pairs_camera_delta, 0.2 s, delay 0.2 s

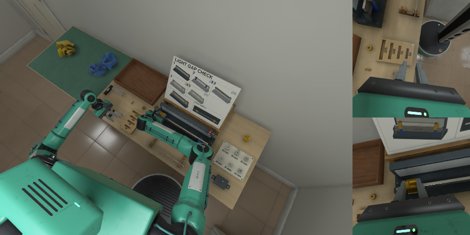R -92 -20 1173, 44 -24 87, 82 50 -27, 28. L -400 4 1142, 43 58 70, -57 77 -29, 24. Base. Camera 2022, -6 -39 -92

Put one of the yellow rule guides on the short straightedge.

R: position x=+0 y=+3 z=+6 rotation rx=+0.1 ry=+0.1 rz=+0.0 grip=-28 | L: position x=+0 y=+0 z=+0 rotation rx=+0.0 ry=-0.1 rz=+0.0 | base forward=+0 left=+0 turn_left=+0.0
